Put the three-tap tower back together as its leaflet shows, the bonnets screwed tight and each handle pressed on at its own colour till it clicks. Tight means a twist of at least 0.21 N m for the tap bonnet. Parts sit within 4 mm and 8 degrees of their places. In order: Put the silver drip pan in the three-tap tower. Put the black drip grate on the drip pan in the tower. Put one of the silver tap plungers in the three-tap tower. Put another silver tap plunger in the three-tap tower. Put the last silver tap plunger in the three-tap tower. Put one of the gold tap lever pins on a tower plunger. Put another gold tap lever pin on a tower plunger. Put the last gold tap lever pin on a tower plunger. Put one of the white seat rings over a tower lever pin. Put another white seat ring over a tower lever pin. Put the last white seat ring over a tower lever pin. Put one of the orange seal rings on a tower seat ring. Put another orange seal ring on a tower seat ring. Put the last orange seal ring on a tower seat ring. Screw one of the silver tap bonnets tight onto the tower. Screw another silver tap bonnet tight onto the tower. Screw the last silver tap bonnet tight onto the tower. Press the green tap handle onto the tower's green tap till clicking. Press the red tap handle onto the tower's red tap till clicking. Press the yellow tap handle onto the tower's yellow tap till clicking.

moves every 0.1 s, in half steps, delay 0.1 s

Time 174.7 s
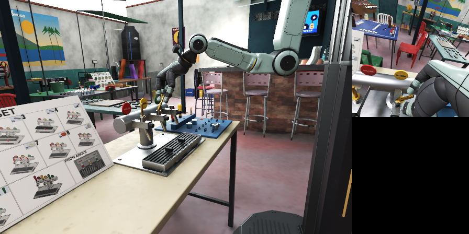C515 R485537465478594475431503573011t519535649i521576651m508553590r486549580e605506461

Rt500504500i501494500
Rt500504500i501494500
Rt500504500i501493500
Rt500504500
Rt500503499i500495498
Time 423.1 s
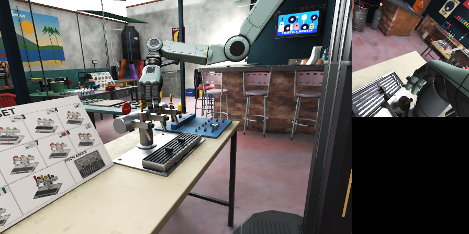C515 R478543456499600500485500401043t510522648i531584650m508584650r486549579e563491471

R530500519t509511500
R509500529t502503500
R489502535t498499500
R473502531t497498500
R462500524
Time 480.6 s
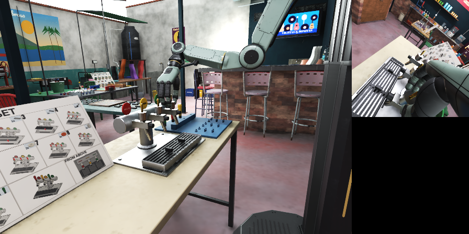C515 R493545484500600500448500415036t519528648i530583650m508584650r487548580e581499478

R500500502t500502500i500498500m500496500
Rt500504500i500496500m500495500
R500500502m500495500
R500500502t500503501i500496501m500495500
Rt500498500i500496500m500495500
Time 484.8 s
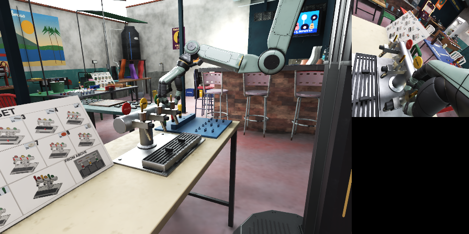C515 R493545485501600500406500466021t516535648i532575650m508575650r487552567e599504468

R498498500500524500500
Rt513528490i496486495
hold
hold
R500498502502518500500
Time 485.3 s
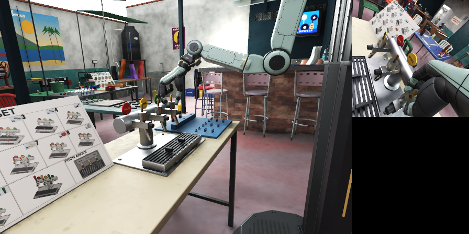C515 R493545484500600499401500486021t516535648i531574650m508575650r487552567e601505467

R500498502502534500500
R500498500500540500500t514529490
R500498502500540500500
R500500502502526500500
hold
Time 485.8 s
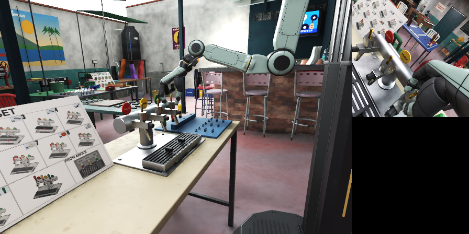C515 R493545484500600499401501512022t516534648i531575650m507576650r487552567e605506465

Rt514529490m500489496
hold
R500500496500502500500
R500500496500512500500
R500500496500522500500
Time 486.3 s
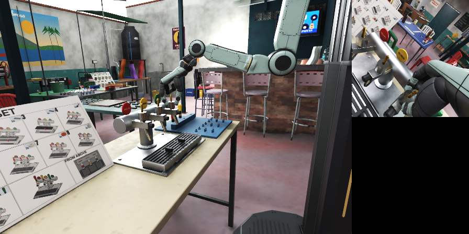C515 R493545485500600500401500517021t518534649i531576650m508572649r487552567e605506464

R500500496498524500500
R499500494498524500500t514530489i497484494m500491496
R499500494500516500500
hold
hold
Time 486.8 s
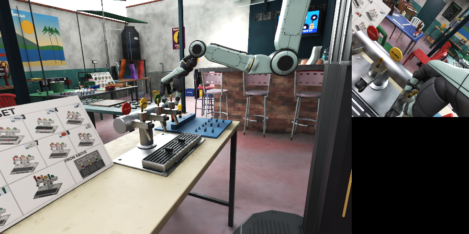C515 R493545485500600500406499533021t516535648i531576650m508573649r487552567e606506463

R500500498500500500500t517530490i497484495
hold
R500500498
hold
R500500500500500500500
hold
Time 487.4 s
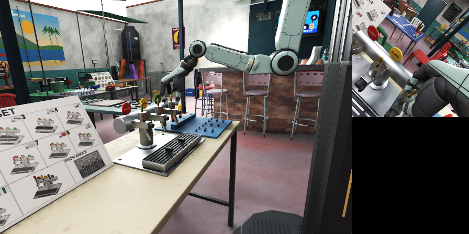C515 R493545485499600500405499533021t517535648i531577650m508573649r487552567e606506463

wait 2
Rt515528490
Rt508514497i498492498m499496499
Rt499500500i500500501m500501500
Rt500499500i500501500
hold
Rt502500500i500501499m500501500
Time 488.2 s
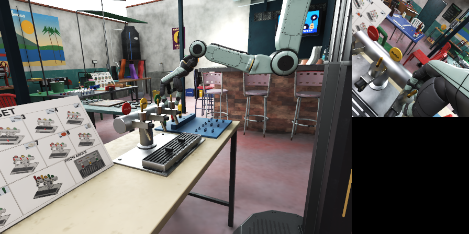C515 R493545485499600500405499532024t516533649i531578651m508574649r487552567e606506463

Rt502499500i500501500m500502500
Rt502496500i500505500m500507500r500499501
Rt503493500i500507500m500510500r500498506
Rt502495500i500505500
Rt501499500i500501500r500499507
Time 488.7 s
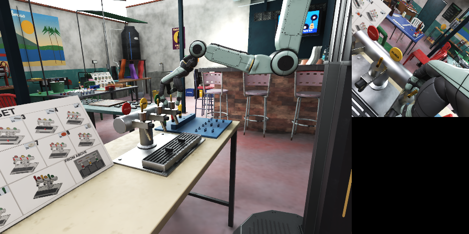C515 R493545485499600500405499533035t518528649i531583650m508581649r487550569e606506463

R500500500r500499506
Rr500499505
Rr500499503
Rr500500502
Rr500500501
hold
Rt500501500i500499500
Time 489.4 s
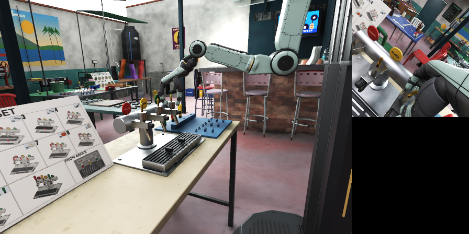C515 R493545485499600500405499533038t519527649i531585650m508585650r487548579e606506463

R500490498500502498500t500502500i500498500
R498476496498504498500t500506499i499496499m500498500r500500499
R496464498t500501500i500499500m500499500r500500501
R498458504i500501500m500499500
R500464518r500500501
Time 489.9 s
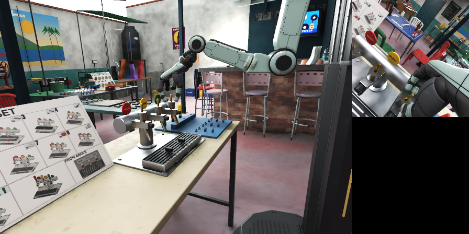C515 R493539485500600500406500534033t520531648i531582650m508584649r487548580e605506464

R502478538
R500496562500502498500
R500512582
R499522595
R500528600
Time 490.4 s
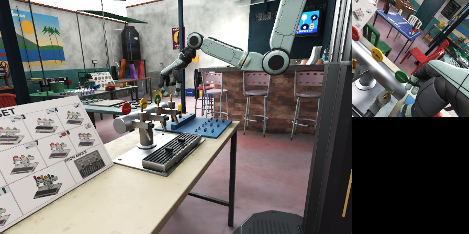C515 R493537500501600499406501535035t519529649i531583650m508583649r487548580e600505467

R502528602502502500500
R502528602
R502528602
R502530600
R500530600502502500500
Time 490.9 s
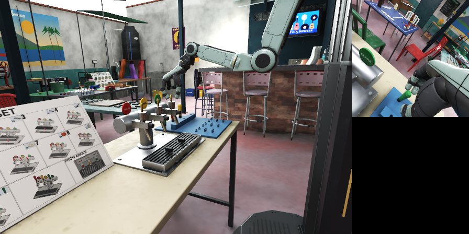C515 R493544526501600499407501536035t519529649i531583650m508583649r487548580e594503475

R500528602
R502530598502502502500
R501532590500502502500
R501534572
R501536550502502500500
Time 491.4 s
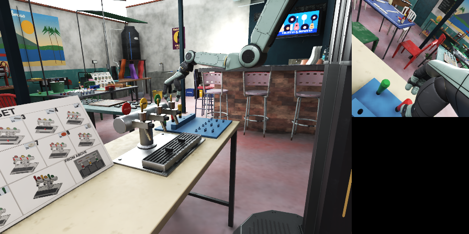C515 R493554555501600498407502537035t519529649i531583650m508583649r487548580e586498489

R501536528
R499532512
R500522500
R500510498
hold
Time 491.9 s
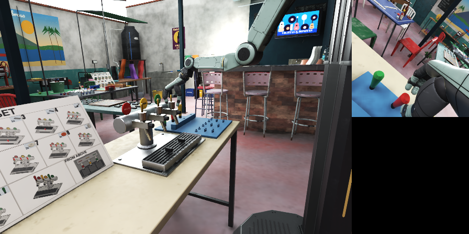C515 R493562560501600499407502537035t519529649i531583650m508583649r487548580e583495494

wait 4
R500500498
hold
hold
hold
R498508500
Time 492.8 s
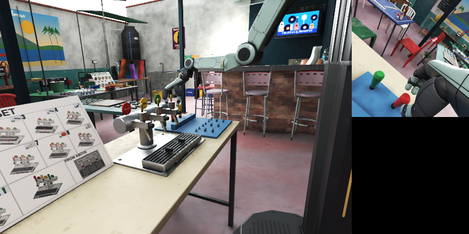C515 R493562560501600499407501537035t519529649i531583650m508583649r487548580e584495494

R496518502500498502500
R494526505
R494530505502498502500
R496530502
R498530500
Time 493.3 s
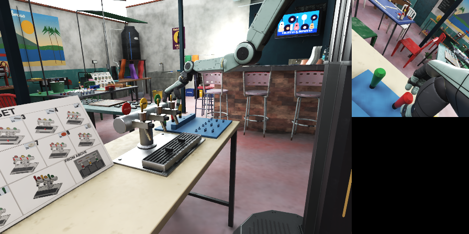C515 R492567561500600500407500536035t519529649i531583650m508583649r487548580e582494495

R500524500
R500518500
R500510500
hold
hold
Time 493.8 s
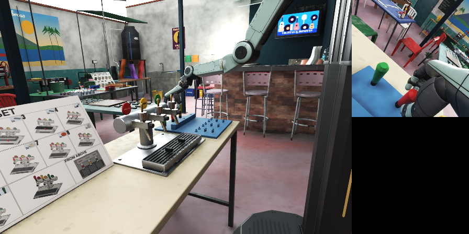C515 R492573561500600500407500536035t519529649i531583650m508583649r487548580e581493497

Rt500502500i500498500m500499500
Rt500505500i500495500m500496500
Rt500505500i500495500m500496500
Rt500505500i500494500m500496500
Rt500504500i500494500m500496500
Rt500504500i500494500m500496500
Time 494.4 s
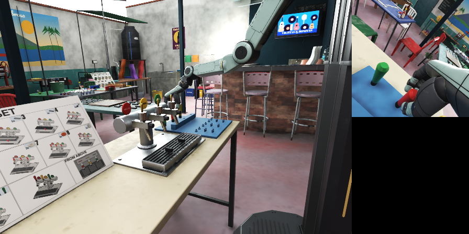C515 R492573561500600500407500536023t520535649i531576650m508579650r487548580e581493496

Rt500501500i500494500m500496500
Ri500498499m500501500
Rt501510497i499496498m500497498r500500498
Rt502519494i498493497m500494497r500500496
Rt502524492i498489496m499490496
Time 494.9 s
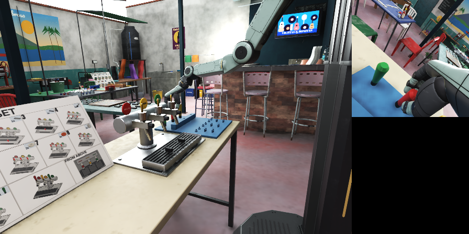C515 R492573561500600500407500536019t519536649i531573650m508576649r487548580e581493496

Rt502522493i498488496r500500496
Rr500500497
Rr500500497
R500500500r500500497
R500498500
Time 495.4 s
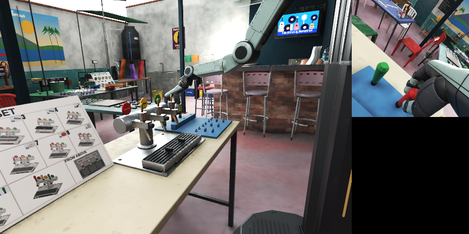C515 R492573561500600500407500536016t519539648i531573650m507576649r487549573e581493496

R500488500r500501497
R500474496
R499460486r500501497
R499450472
R497442452500498500500r500501498
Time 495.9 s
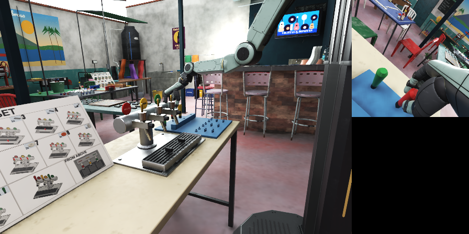C515 R492567559500600500407500536016t519539648i531573650m507576649r487550569e583495494

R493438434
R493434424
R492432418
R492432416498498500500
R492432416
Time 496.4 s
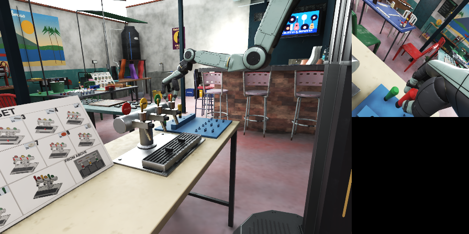C515 R490549540499600501406499535016t519539648i531573650m507576649r487551568e589500483

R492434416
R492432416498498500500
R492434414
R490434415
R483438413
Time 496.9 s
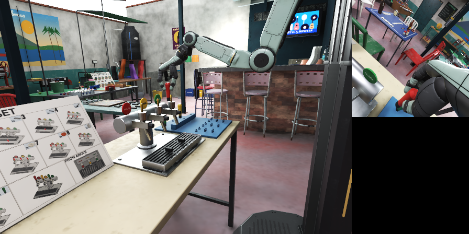C515 R488530517498600501406498534016t519539648i531573650m507576649r487551568e592502475

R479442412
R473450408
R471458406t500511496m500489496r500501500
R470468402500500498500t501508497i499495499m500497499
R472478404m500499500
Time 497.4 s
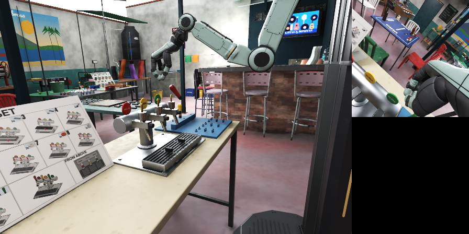C515 R482516493499600501406498534000t520553644i529565647m507565645r487551567e587502469

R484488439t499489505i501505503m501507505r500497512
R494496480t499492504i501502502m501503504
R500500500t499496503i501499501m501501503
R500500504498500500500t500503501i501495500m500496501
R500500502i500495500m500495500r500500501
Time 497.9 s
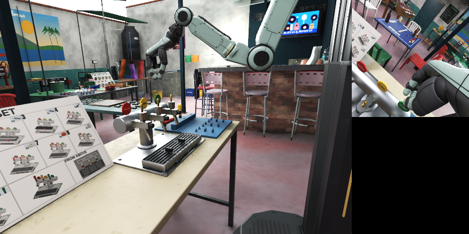C515 R479514482499600501406499534002t519546648i530566650m508568650r487548579e583501466

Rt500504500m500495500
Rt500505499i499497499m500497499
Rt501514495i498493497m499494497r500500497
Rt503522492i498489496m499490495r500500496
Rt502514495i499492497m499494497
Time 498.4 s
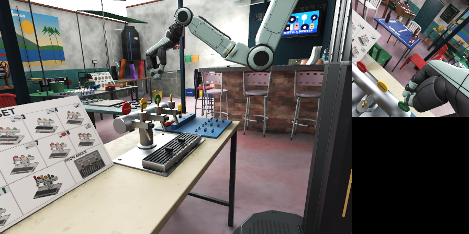C515 R479514482499600500406499535000t519552648i530562650m508563649r487548578e583501466

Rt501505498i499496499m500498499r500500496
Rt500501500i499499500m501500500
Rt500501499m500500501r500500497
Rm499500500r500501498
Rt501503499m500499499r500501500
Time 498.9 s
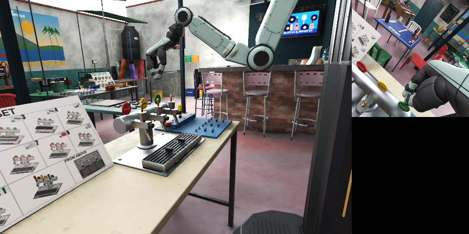C515 R479514482499600500406499534000t519550648i531562650m508563650r487548573e583501466

Rt501504499m500499499
R500502502
R500514520t500498500i500503500m500503500r500500502
R500530544t500488501i501512501m500512501r500499504
R503544566t500480500i501518500m500515500r500499506
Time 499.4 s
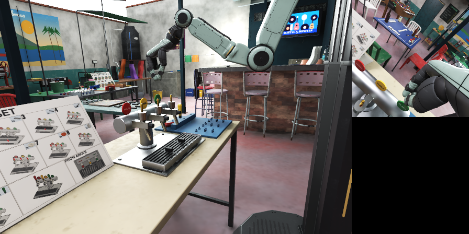C515 R479516485500600500406499534000t519549648i531563650m508565649r487549574e584501466

R502552580t500482500i500517499m500516500
R502560586
R503562588500502500500r500500501
R501562588
R501562588
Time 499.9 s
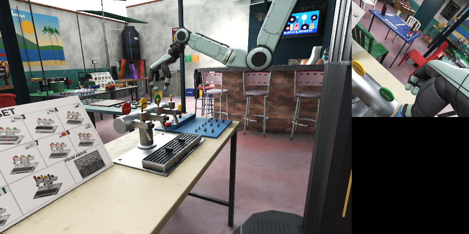C515 R480532507500600500406500535034t519530648i531583650m508583649r487548580e586501472

R503562590
R503560590
R500560584
R500560576
R502558560
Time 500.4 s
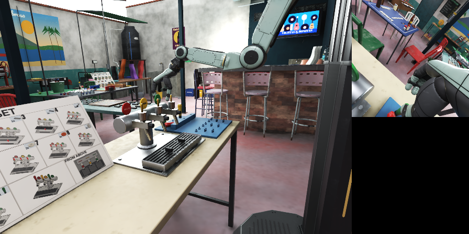C515 R480547529500600499406501535035t519529648i531583650m508583649r487548580e584499480

R502552542
R500544522
R499534508
R500520500
hold
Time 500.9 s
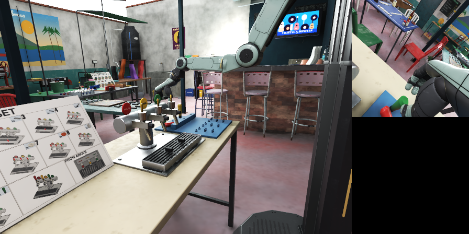C515 R480561539500600500406500535035t519529648i531583650m508583649r487548580e581497485

hold
R500498500500502500500
hold
hold
R500510500
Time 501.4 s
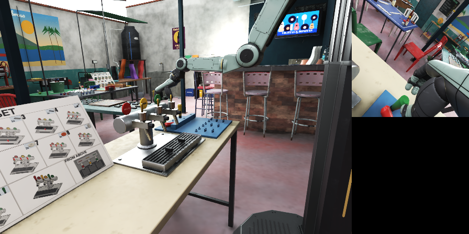C515 R480561539500600500407500536035t519529648i531583650m508583649r487548580e581497485

R500522502
R500528502
R500532502
R500534500
R500530500
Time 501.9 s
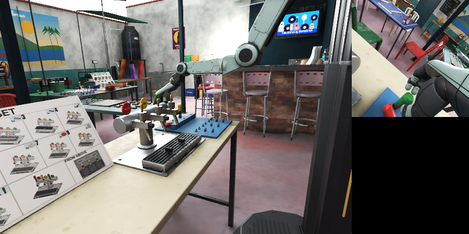C515 R480567539500600500407500536035t519529648i531583650m508583649r487548580e580497486

R500524500
R500518500
R500510500
hold
hold
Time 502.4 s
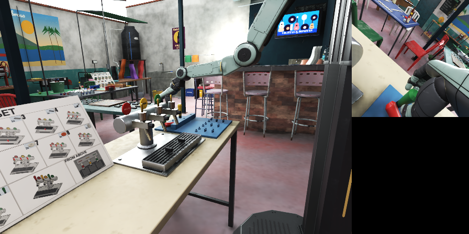C515 R480573539500600500407500536035t519529648i531583650m508583649r487548580e579496486

Rt500502500m500499500
Rt500505500i500496500m500496500
hold
Rt500504500m500496500
Rt500504500i500496500m500496500
Rm500496500
Rt500503500i500496500m500496500
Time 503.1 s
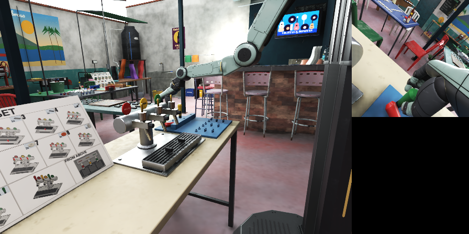C515 R480573539500600500407500536022t519536649i531577650m508577649r487548580e579496486

Rt500499500i500496500m500501500
Ri500496500m500501500
Rt500501500i500501500m500499500
Rt501510498i499498499m500495499r500500498
Rt501515497i499496499m500493498r500500496
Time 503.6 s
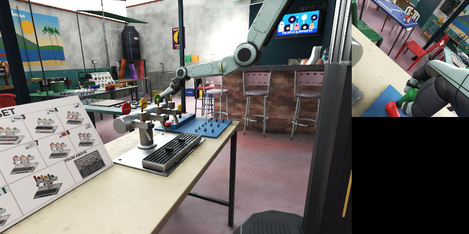C515 R480573539500600500407500536021t519535649i531574650m508576650r487548580e579496486

Rt501512497m500495498
Rt501512496i499494498m500494497r500500496
Rt501514496i499493498m500492497r500500497
Rr500500497
R500500500t501516495i499492497m499492497r500501497
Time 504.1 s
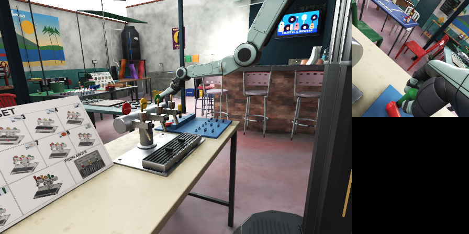C515 R480573539500600500407500536017t520538648i531574650m508575649r487548574e579496486

R500498500m499491497r500501497
R500488500t501517495r500501497
R502476498i498492498r500501497
R503462490
R506452479r500501498
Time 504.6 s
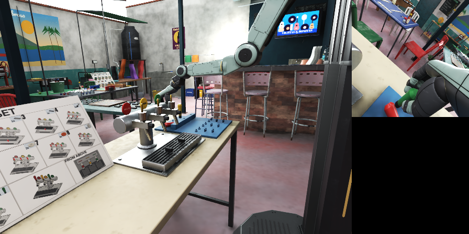C515 R480570539500600500407500536017t520538648i531574650m508575650r487550569e580496486

R511442467
R514434454t502520494i499490497m500490496r500501499
R514428442t502521493m500489495
R516426436
R518426434500498498500
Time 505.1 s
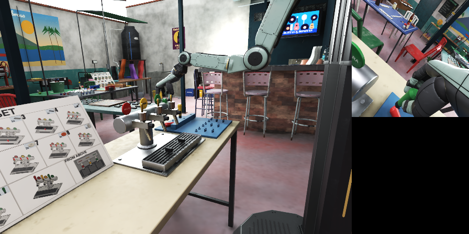C515 R483552527499600500407499536016t520538648i531573650m508575650r487551567e587500479

R520426434
R519428432
R517430430
R515430428
R517432426
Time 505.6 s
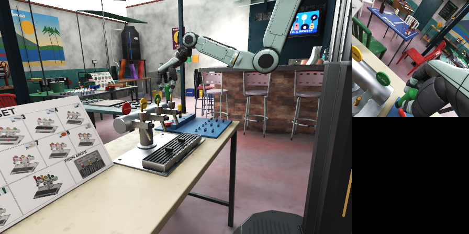C515 R489532509499600501407499535016t520538648i531573650m508575650r487551567e594503471

R515434424
R513436424
R511446429
R508458439498500500500
R506472455
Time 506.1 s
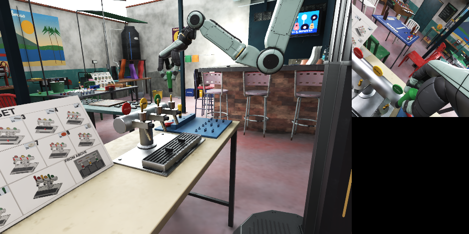C515 R493515489499600501407499536016t520538648i531573650m508575649r487551567e594504467

R503484470
R501494486
hold
R500500500
hold
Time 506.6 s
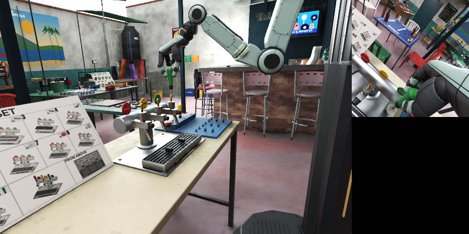C515 R493512484499600500407499536016t520538648i531573650m508575650r487551567e594504465

R500500500
R500508500
R500514500500500502500
R500518502
R502518502500500502500
R502516502
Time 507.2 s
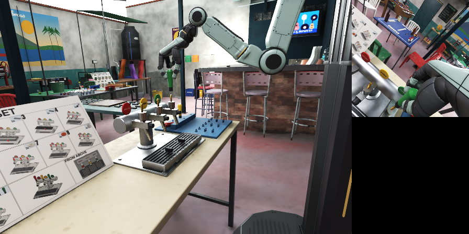C515 R493515484499600500407499536016t520538648i531573650m508575649r487551567e596504465

R500512500
R500506500
hold
hold
R500500500
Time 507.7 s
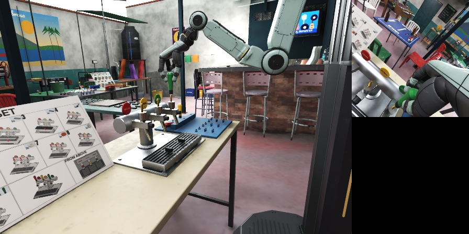C515 R493518484498600500407498536016t520538648i531573650m508575649r487551567e598504465

R500502500
R500506500
R500508500
R500510500
R500510500
R500510500
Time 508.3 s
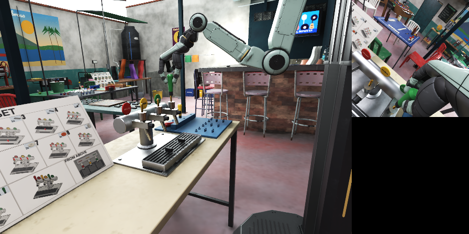C515 R493520484498600500407498536016t520538648i531573650m508575649r487551567e598505465

R500510500
R500512500
R500512500
R500510500
R500510500
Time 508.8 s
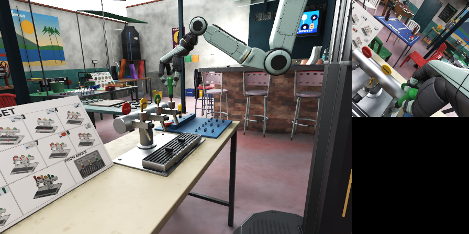C515 R493523484498600500407498536016t520538648i531573650m508575649r487551567e600505464

R502508500
R502508500
Ri498490496
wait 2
R500498498
R500492498
